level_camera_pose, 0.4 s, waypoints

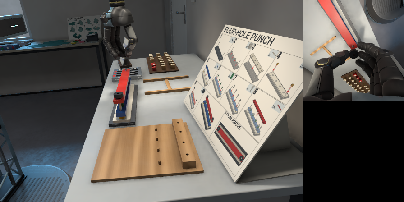R -132 189 958, 0 100 0, -85 0 53, 24, tips 0 -24 175, 30 19 177, 0 24 178, -30 18 176. Base. Camera 360, -3 40 91, 100 8 0
R467547489500600500415500553024t500500500i500500500m500500500r500500500 B500500500

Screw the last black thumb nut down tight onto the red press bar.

R467549489500600500415500553010t500506498m500490497
